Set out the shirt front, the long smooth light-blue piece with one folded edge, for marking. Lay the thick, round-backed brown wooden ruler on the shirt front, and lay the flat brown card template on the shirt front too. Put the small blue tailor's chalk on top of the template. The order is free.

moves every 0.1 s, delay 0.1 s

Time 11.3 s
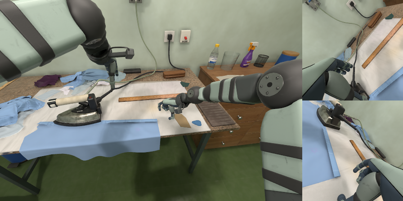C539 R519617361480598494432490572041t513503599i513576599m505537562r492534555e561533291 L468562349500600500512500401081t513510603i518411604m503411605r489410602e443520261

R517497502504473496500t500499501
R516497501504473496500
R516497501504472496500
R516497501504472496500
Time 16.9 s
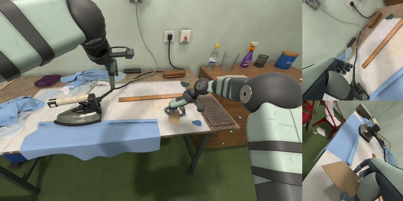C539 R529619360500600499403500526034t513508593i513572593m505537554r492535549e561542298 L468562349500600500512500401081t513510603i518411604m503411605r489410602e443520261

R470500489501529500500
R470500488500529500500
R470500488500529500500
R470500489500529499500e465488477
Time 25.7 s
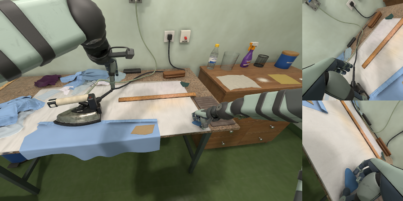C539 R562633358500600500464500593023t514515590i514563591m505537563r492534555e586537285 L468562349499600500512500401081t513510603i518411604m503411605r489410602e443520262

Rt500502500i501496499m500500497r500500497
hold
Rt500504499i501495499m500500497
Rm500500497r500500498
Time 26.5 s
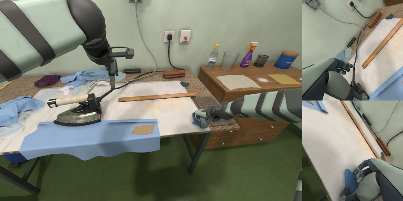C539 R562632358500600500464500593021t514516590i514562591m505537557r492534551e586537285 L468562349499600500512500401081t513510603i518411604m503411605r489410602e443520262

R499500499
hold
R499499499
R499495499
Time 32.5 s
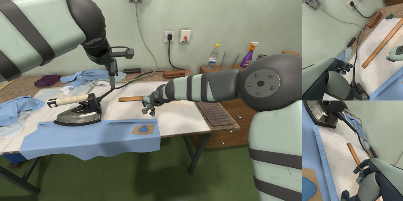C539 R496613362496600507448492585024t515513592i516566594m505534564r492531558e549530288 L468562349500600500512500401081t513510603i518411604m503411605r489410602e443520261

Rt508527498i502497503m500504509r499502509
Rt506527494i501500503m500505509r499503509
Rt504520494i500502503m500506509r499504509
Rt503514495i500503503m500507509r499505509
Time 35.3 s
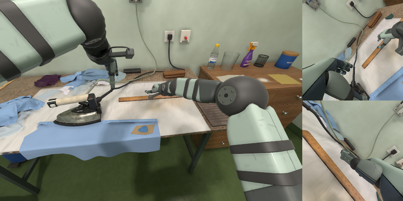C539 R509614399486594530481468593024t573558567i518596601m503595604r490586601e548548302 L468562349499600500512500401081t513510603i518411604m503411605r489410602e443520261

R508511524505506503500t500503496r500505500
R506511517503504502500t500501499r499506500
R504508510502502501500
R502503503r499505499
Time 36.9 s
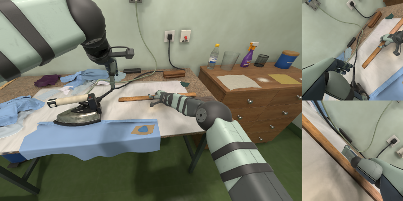C539 R512635410485592536488462592024t573561562i518596601m504599604r489597600e545570309 L468562349499600500512500401081t513510603i518411604m503411605r489410602e443520261

R500503498
Rt499501500
Rt501500500m499497502
Rm499496502
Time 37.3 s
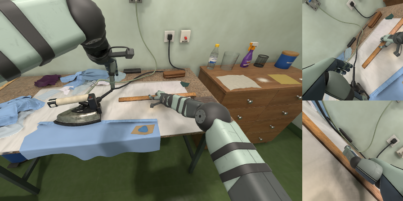C539 R512636410485592537488461592023t572562563i518596601m504600603r489597599e545570309 L468562349500600500512500401081t513510603i518411604m503411605r489410602e443520261

R500502496t502499501m499495503
R501502492t501499500m499494503
R502502486m500492503
R503502479m500490502
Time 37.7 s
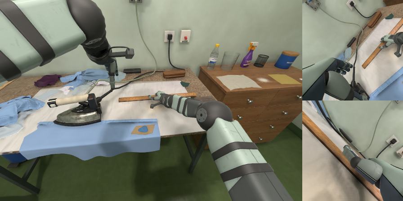C539 R512636408485592537488461591025t574561563i518596601m503601604r489597599e546569309 L468562349500600500512500401081t513510603i518411604m503411605r489410602e443520261

R503501476m501490502
R503501476t499501500i500502499
R502501479i500504498m501491501
R502502482i500505497
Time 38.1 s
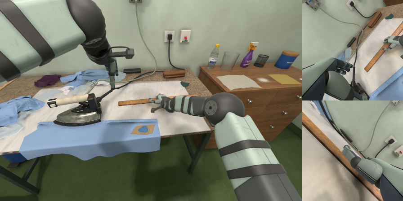C539 R513635400485592537488461591025t573561563i519597601m504598604r489598599e549561307 L468562349499600500512500401081t513510603i518411604m503411605r489410602e443520261

R502502485i500500499r500499501
R501501487i500498501m499493502
R501498491497500501500t500499500i500498501m498494503r500498501
R501492496495500502500i500499500m498495503r500497501
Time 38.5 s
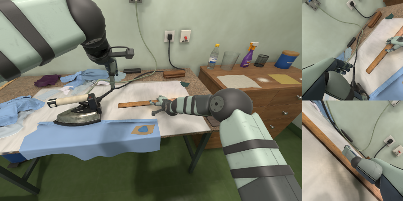C539 R513635395485592537488462592023t573561563i518597601m504597603r489598600e550556306 L468562349500600500512500401081t513510603i518411604m503411605r489410602e443520261

R502484501492499505500m498497503r500498500
R504474506489498509500m499500502r500501500
R506471510485498512500m500504499r500502499
R510474514482497514500m501504498
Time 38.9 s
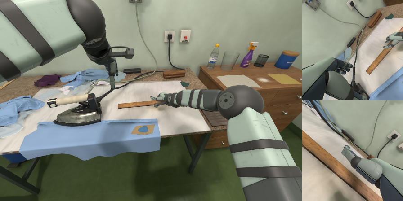C539 R514627396475594523490473596021t573560563i518593603m502595607r489596600e554553304 L468562349500600500512500401081t513510603i518411604m503411605r489410602e443520261

R513479515481497515500
R513483513482497514500
R509489508487497510500m501501499
R504494502
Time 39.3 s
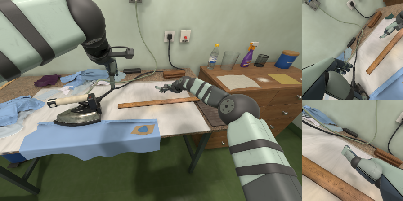C539 R519619402454589495488499599023t573560563i518593603m503598605r489597599e558566308 L468562349499600500512500401081t513510603i518411604m503411605r489410602e443520261

R500497498499500501500
hold
hold
hold
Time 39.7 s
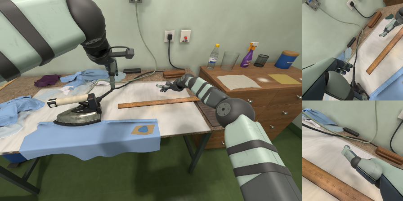C539 R519618402453588494488500599023t573560563i518593603m503598604r489597599e559566309 L468562349499600500512500401081t513510603i518411604m503411605r489410602e443520261

Rt502492508i495494502m500477501r500479503
Rt497471524i495496501m501444480r502445488
Rt479452537m502442462r503439459
Rt450442534m500462462r502458456
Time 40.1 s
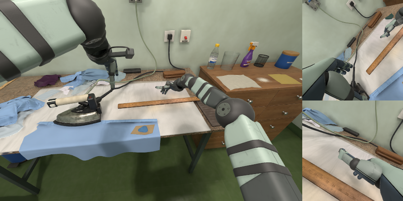C539 R519618402454588494488500599018t571537584i515586605m505548589r490546590e559566308 L468562349499600500512500401081t513510603i518411604m503411605r489410602e443520261

Rt445457521m500489477
Rt460474506m501498491r501499491
Rt481486498m500499495r500500496
Rt491493498r500501497
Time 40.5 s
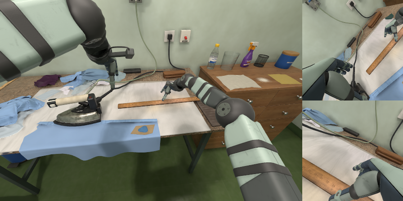C539 R519618402454588494488500599054t520495605i513586605m505537565r492533559e559566308 L468562349499600500512500401081t513510603i518411604m503411605r489410602e443520261

Rt494496499m500500498
hold
hold
hold
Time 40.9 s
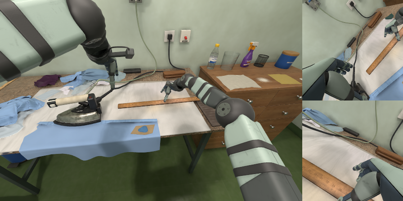C539 R519618402454588494488500599059t513490603i513586605m505537563r491534556e559566308 L468562349499600500512500401081t513510603i518411604m503411605r489410602e443520261

hold
hold
hold
hold
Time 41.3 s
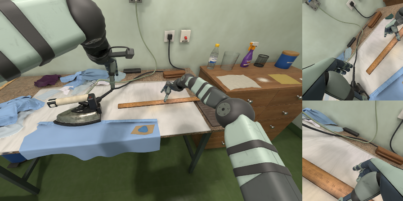C539 R519618402454588494488500599059t513489603i513586605m505537563r491534556e559566308 L468562349499600500512500401081t513510603i518411604m503411605r489410602e443520261

hold
hold
hold
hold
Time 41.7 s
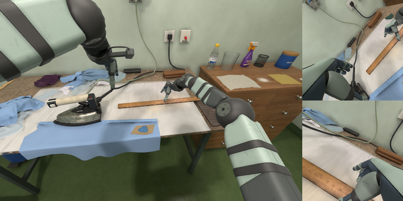C539 R519618402454588494488500599059t513489603i513586605m505537563r491534556e559566308 L468562349499600500512500401081t513510603i518411604m503411605r489410602e443520261

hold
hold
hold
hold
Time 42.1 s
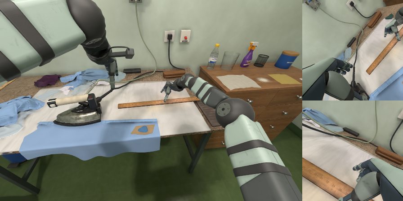C539 R519618402454588494488500599059t513489603i513586605m505537563r491534556e559566308 L468562349499600500512500401081t513510603i518411604m503411605r489410602e443520261

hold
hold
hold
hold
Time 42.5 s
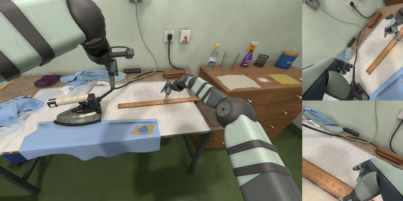C539 R519618402454588494488500599059t513489603i513586605m505537563r491534556e559566308 L468562349499600500512500401081t513510603i518411604m503411605r489410602e443520261

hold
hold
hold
R499505498t500507501i499498500
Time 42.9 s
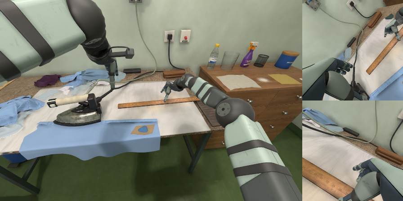C539 R519618402454588494488500599059t513489603i513586605m505537563r491534556e559566308 L468562349499600500512500401081t513510603i518411604m503411605r489410602e443520261

R499510498500499500500t500510499i499494498
R499513498500498500500t500512494i499491494
R499512498t500508494i500491490
R499513498t500504494i500498494
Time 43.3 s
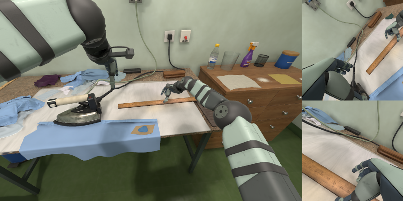C539 R519624402454588493486500599041t513502600i512575601m505537563r491534556e558570309 L468562349499600500512500401081t513510603i518411604m503411605r489410602e443520261

R499512498t500503496i500499497
R499512498500499500500t500507498i500496501m500500499r500500499
R499511498t500502498i500499498m500500499
R499509498t500503500i501497500
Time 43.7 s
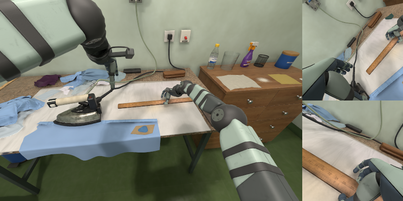C539 R519629402454588493485501599035t513507596i512572598m505537562r491534555e558574310 L468562349499600500512500401081t513510603i518411604m503411605r489410602e443520261

R499507498t500506499i501494499m500500498r500500498
Rt500510499i501490499m500500497r500500497
R499502496500500500500t500497499i499502498m500500501r500500501
Ri499506498
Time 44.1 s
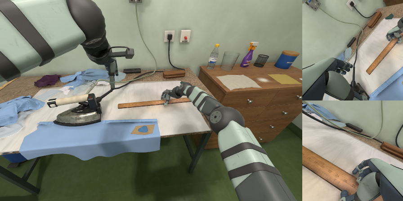C539 R519631403454588493485500599026t513513595i514566596m505537560r491534553e557576310 L468562349499600500512500401081t513510603i518411604m503411605r489410602e443520261

Rt500491500i499510499
R500501498t500496498i500503498
R500502498t499503496i500495496
hold
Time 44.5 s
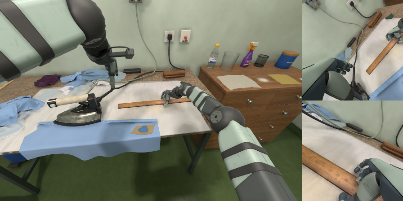C539 R519631402454588493485500599037t514506594i513574594m505537562r491534556e558575310 L468562349499600500512500401081t513510603i518411604m503411605r489410602e443520261

Rt499505497i500494498
Rt500505499i500496500
Ri501495500
Rt501505500i501495500
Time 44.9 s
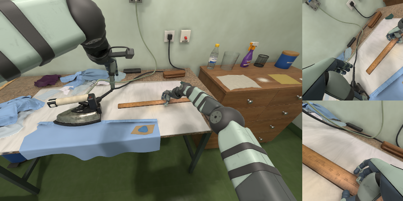C539 R519632402454588493485500599027t513512591i513566592m505537562r491534556e557576310 L468562349499600500512500401081t513510603i518411604m503411605r489410602e443520261

Rt501504500i501495500
Ri501495500
Rt500501499i500498499
Rt500506498i501493497m500500498r500500498
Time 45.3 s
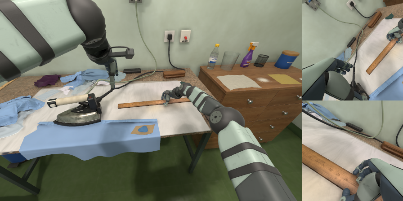C539 R519632402454588493485500599024t513514591i514563592m505537562r491534556e557576310 L468562349499600500512500401081t513510603i518411604m503411605r489410602e443520261

Rt500511497i501489496m500500497
R500500497t501512497i502488496r500500498
Rt501513497i502487496m500500497r500500498
Rm500500497r500500498
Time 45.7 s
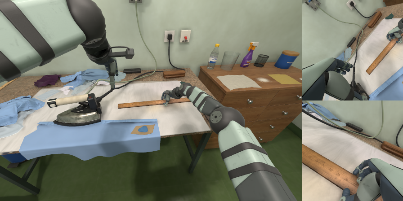C539 R519632402454588493485500599023t513514591i514563592m505537560r491534554e558576310 L468562349499600500512500401081t513510603i518411604m503411605r489410602e443520261

R499499497r500500498
R498495495m500500497r500500498
R498491492
R496489485t500509498i501490497m500500498r500500498
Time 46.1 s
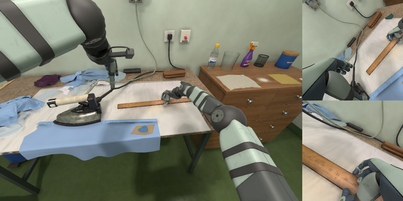C539 R518631401454588493485500599023t514514591i514563592m505537556r491534551e558574310 L468562349499600500512500401081t513510603i518411604m503411605r489410602e443520261

R494491477t500506498i500494498m500500498r500500498
R493494474i501493498m500500498
R494498477t500508497i501492497r500501498
R495503483t500509497i501490496m500501499
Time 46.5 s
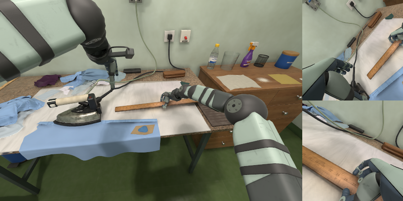C539 R516628393454588493485500599024t514514591i514563592m505537554r491534549e563562307 L468562349499600500512500401081t513510603i518411604m503411605r489410602e443520261

R496506488t500511497i501489496m500501499r500501498
R497506492t500512496i502488495
R499505495t500513496i502487495r500501499
R499503497
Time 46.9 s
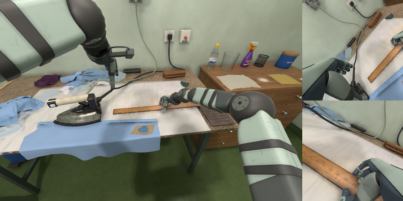C539 R514631388454588493485500599024t514514591i514563592m505538553r491535547e565559305 L468562349499600500512500401081t513510603i518411604m503411605r489410602e443520261

hold
hold
hold
Rt500507498i501493498
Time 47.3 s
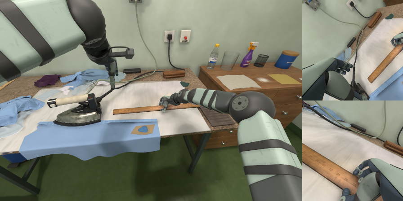C539 R514632388453588493485500599024t514514591i513563592m505538553r491536547e565559306 L468562349499600500512500401081t513510603i518411604m503411605r489410602e443520261

Rt500501500i500499500
Rt500499500i500501500
hold
Rt500498500i500502500
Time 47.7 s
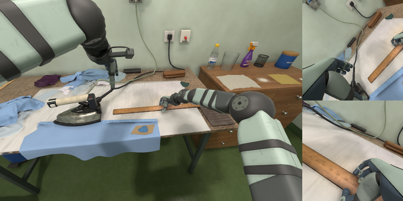C539 R514632388454588493485500599025t514513591i513564592m505538553r491536547e565559306 L468562349499600500512500401081t513510603i518411604m503411605r489410602e443520261

R500500498t499498500
Rt499495501i499506500
Ri499506501m500499504r500500503
Rt500497500i499505500m500498506r500498506
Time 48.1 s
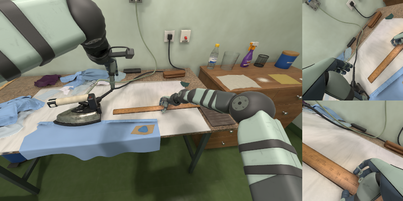C539 R514632388454588493485500599030t513510592i513567592m505538553r491536547e565559306 L468562349499600500512500401081t513510603i518411604m503411605r489410602e443520261

Ri500502500m500499507
R500498499t499499500m500500505r500498508
R500495499m500500504r500499507
R499490499
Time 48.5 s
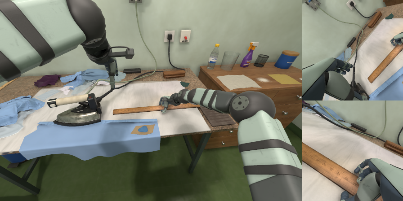C539 R515631388454588493485500599033t513508592i513570592m505536560r491534555e565559306 L468562349499600500512500401081t513510603i518411604m503411605r489410602e443520261

R499484499r500501500
R501475497t501500500r500500498e504489495 L502504501500500499500
R506464493501500498500e508480490 L508513507501500497500
R515463485501500495500e510471484 L514523514501500494500
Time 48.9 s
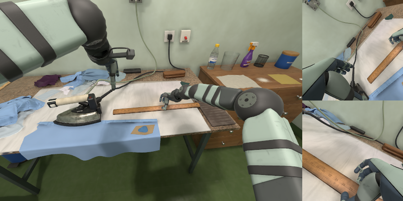C539 R515623387454589493485500599033t513508592i513570592m505536562r491534557e566555304 L469564350501600500512500401081t513510603i518411604m503411605r489410602e443520262

R526469474501501492500r500500499 L519532520501499491500
R535476467501501490500 L523538524502499490500
R538480464501500488500 L525541525502500490500
R538482464501500488500 L526541525502500489500
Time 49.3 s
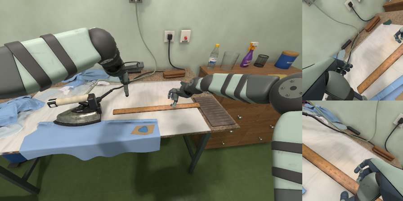C539 R530610374468595496486500599033t513508592i513570592m505536562r491534555e574536290 L480581361515599502513500401081t513510603i518411604m503411605r489410602e442529274

R537483464501500488500 L524541525502499489500
R537483464501500488500 L523541526502499490500
R538483463501501488500 L525541526502500490500
R536484465501501489500 L525540525502500489500
